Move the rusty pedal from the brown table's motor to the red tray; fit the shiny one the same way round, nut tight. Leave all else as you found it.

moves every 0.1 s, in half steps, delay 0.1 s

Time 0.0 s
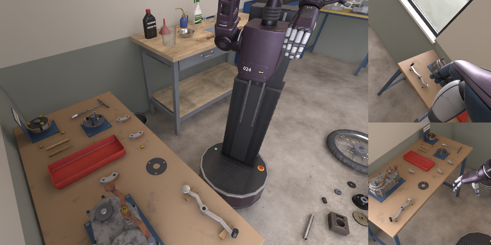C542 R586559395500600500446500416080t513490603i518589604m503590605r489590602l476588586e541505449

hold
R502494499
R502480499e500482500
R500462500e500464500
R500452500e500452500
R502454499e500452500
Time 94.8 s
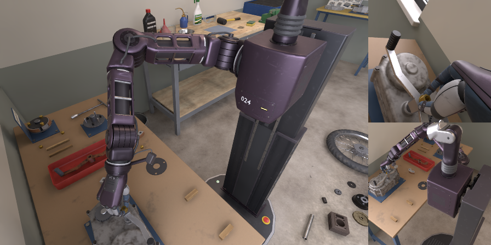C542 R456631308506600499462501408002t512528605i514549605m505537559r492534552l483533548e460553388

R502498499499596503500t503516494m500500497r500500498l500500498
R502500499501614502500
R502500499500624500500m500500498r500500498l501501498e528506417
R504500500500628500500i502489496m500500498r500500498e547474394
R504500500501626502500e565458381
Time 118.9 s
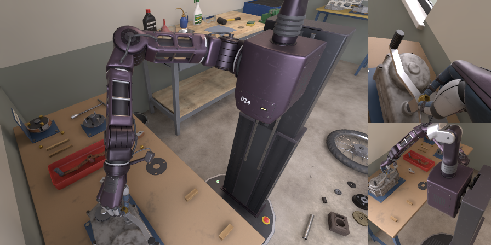C542 R456632308505600499474500403002t513528605i514549605m505536561r492534554l482533549e461551387

R503498501498570501500t501508498i500495499m500500497r500500498
R502498499498588501500t502509498i500492498r500500498l500500498
R502500499500606500500t502511497i501490497m500500497r500500498l500500498
R502500499500620500500t502513496i502489496r500500498e521510430
R504500500500626500500t502515495i502488495m500500497r499500498l500500498e537488404
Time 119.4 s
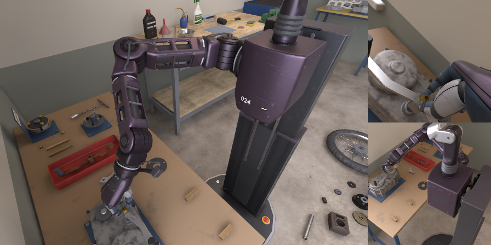C542 R456632308504600496425501434002t512528605i513549605m506536557r492534551l483533546e460559386

R504500500501626502500t502516495i502487495r499500498e557462383
R504500500503628501500t503516494m500501498l500501499e569462381
R504500500503628501500r500501498l500501499e578476385
R503500501503628501500e589488390
R504500500503608501500e588494405
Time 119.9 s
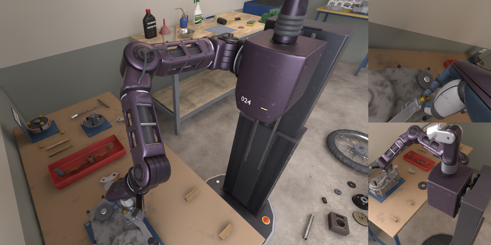C542 R456632308499600495405501531002t512528604i514549605m506537553r491534548l482533544e473554361

R505498497501576502500e569500432
R503498498498516501500t501508498i501493498
R503500501500448500500t500499500i500499500e480474526
R501500502499396498500t500497500i500501499e441472565
R502500499499374498500t500495500i500503500e418490594
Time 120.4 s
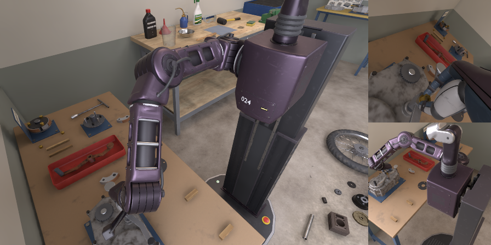C542 R456632308496600497425499566003t513528604i513550606m506538553r492535548l482534543e484551350

R502498499499372498500i500503499e421498602
R503498498497374499500i500502500e422520613
R503498498497374499500e430532618
R502498499498374501500i500502500m500500502r500499503l500500502e440542619
R499498503498374501500t500505500i500496500m500499509r500499508l500499507
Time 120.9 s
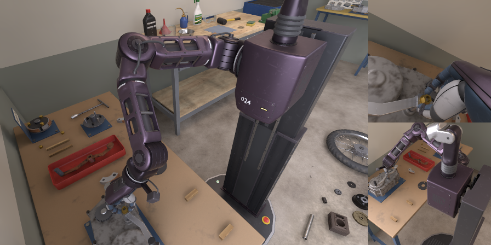C542 R456632307502600495405501468010t512523604i513554605m506538553r492535548l482534543e466552374

R501500502500376500500i500496500
R500500500499392498500
R501496497497426499500t500504500i499500500e501482509
R499496498496458500500t501504499i501495499
Rt501510497i502489497m500500498r500500498l501500498
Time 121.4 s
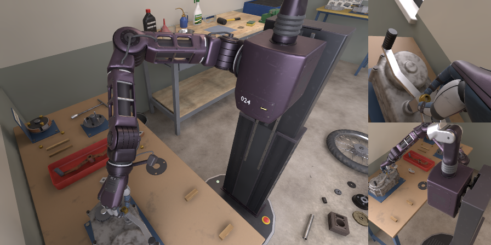C542 R456632308505600499467501406005t513526605i513552606m506536562r492534555l482533550e461552387

Rt502515495i503485495m500500497
Rt500512496i501489496r500500497
Rt500513496i501488496m500500497l501500498
R502498499502504499500t500514495m500500497r500500498
R504500500503524501500t501516495i502487495r500500498l500500498e494520510
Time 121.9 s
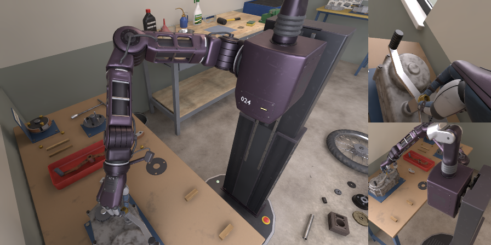C542 R456632308505600498474500403002t513528604i513548605m506537558r492534553l483533548e461552387

R504500500503552501500m500500497r500500498l500500498e490544518
R502500499498572501500r500500498l500500498
R500500500498590501500t503515495m500500498r500500498l500500498
R502500499498606501500t503515495m500500498r500500498
R503500501500620500500e522508427
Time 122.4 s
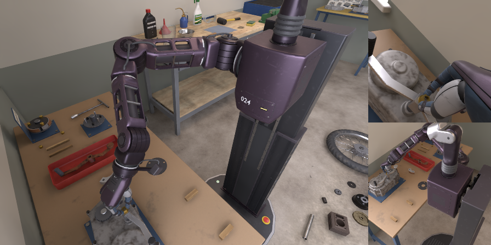C542 R456632308504600497430500429002t512528605i513548605m506537555r492534550l482533545e460559388

R504500500500626500500e537488402
R504500500503626501500m500501499r500501499l500501499e555466384
R504500500503628501500e572460377
R504500500503630501500e584466382
R505502501503630501500e594480387
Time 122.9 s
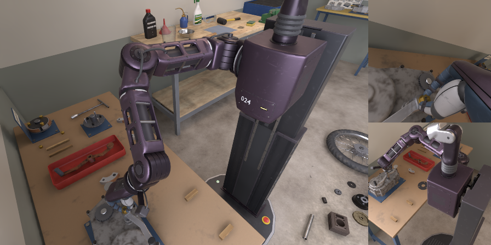C542 R456632308499600495403501523002t512528605i513548605m506538553r492534548l482534544e469555366

R504500500501606502500t504516494r499501499l500501499e587492407
R505498497500570500500t503515495i502488496e566500434
R503498498500506500500t501507498i501494498r500501500
R502500499500440500500t500499500i500499500r501499501l500499501e477474528
R501500502500394500500t500496500i500501499l500499501e435476571
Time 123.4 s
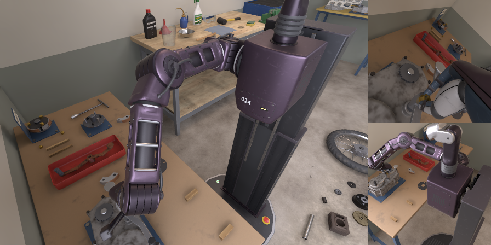C542 R456632308496600497428499569003t513528604i513550605m506538553r492535547l482535543e485552348

R503500501499378498500t499495500i500503499e417492595
R502498499499372498500t499495500i500503499e418502606
R503498498497374499500i500502500e422524615
R503498498497372499500i500502500m500500502r500500501l501500501e429536620
R502498499497374499500t500502500m500500505r499500505l501499505e441542618
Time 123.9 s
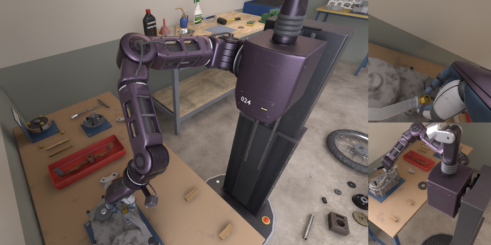C542 R456632307502600496403500476011t512522605i513553605m506538553r492534548l482534544e468550369

R498498501498374501500t500506500i500497501m499499509r499500507l501499506
R501500502500374500500i500498501
R500500500500394500500t500505500i500496500
R499496498497430499500t500505500i500493500
R499498498497462499500t501500500i500495500e501492502
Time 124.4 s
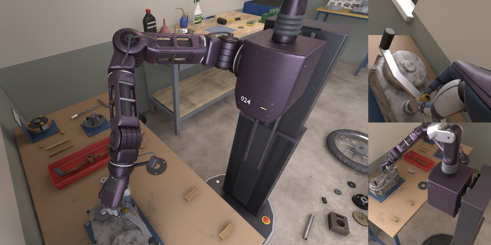C542 R456632308505600499464501407005t512527605i513552606m505537562r491534555l482533550e461553387

Rt501506498i501494498
R503500501500510500500t501512496i502491496m500500497r500500497l500500498e496512509
R503500501500540500500t500509497i501494497e491532517
R503500501500566500500
R500498500500582500500t502509498i501491497m500500497r500500498l501500498
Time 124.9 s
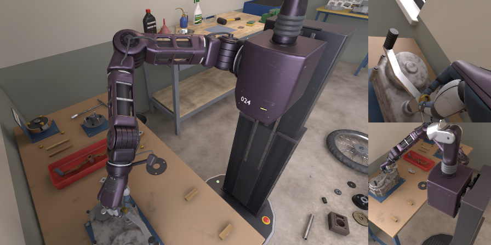C542 R456632308505600498460501409004t512528604i513551606m505537560r492534553l482533548e460554388

R503498498500600500500t503510497i502490496r500500498
R503498498500616500500t503511496i502489496m500500497r500500498l501501498
R503500498499626503500t503514495i502489496r500500498l500500498e532498412
R504500500501628502500t503515495i502488496m500500498r500500498e549474390
R504500500501628502500t503516495m500500498r500500498l500500498e567458377
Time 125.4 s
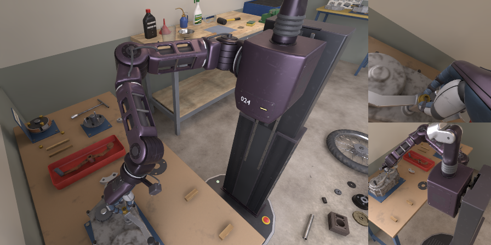C542 R456632308502600494404501473002t512528604i514549605m505537556r492534550l483533545e462559379

R503500498503628501500t504516495m500500498r500501498e577466386
R502500499503628501500t507516495m500500498l500501499e587482387
R504500500503620501500t507510497i500492497e591494398
R505498497501588502500t505502500i500499500m500500501r500499501l500500501e574500424
R505498493498552501500t504498500i500503500r500499501e551502452
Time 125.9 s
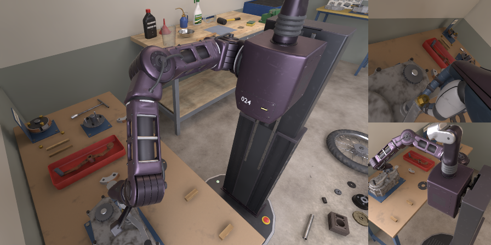C542 R456632309497600497426500567000t504529603i515548605m505537554r492535548l482534544e480553353

R502498492498522501500t504494501i500505500
Rt502494501i500504500
Ri500502500
hold
Rt502499500i499501500m500500503r500500502l500499502
Rt503500500i498501500m500500505l500499503
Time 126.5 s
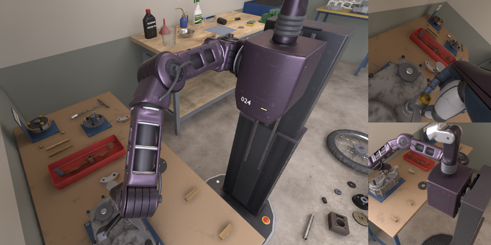C542 R456632307496600497437500578009t508523604i515554605m505537555r492534549l482533545e486553347

Rt503500500i498502500m500500505r500501504
R504498502m500500502r500500503
Rt501500500m500500502r500500503l501500501
Rt501500500m500500502l501500501
Rr500500502l501500501
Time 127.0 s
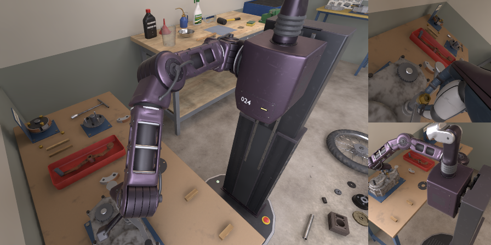C542 R456632308496600497437500577010t511523604i513556605m505537560r492534554l482532548e486553347

Rt501500500l500500501
Rm500500501
R501500502500468500500l500500501e485482518
R499500503502422499500e459470545
R502500503502386499500l500501501e430474578
R504498502499374498500t500502500i500499500e418490597
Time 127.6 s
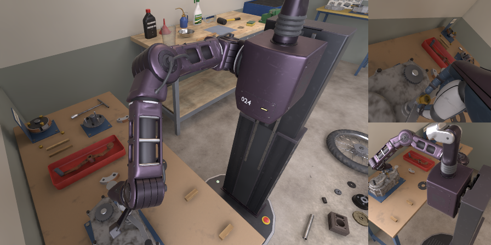C542 R456632308497600497416500555010t512523604i513556605m505537562r492534555l482532550e483550350

R502498499497372499500t500505500i500496500e418506606
R502498499497374499500e422526615
R503498498498396501500t500504500i500496500e436538605
R500498500498426501500t500499500i500496500
R500498500498460501500i500495500
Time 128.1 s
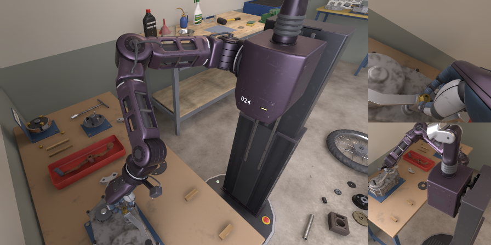C542 R456632308502600496407500463004t513527605i513552605m505537562r492534555l482533550e465553374

Ri500495500
R504500500499516498500t500503499i500498499
R503500501500548500500t501509498i502492497m500500499r500500499l500500499
R504500500500570500500t501515495i502487494m500500497r500500497l500500498e522504450
R504500500500576500500t502516495i503485494l501500498e531496438
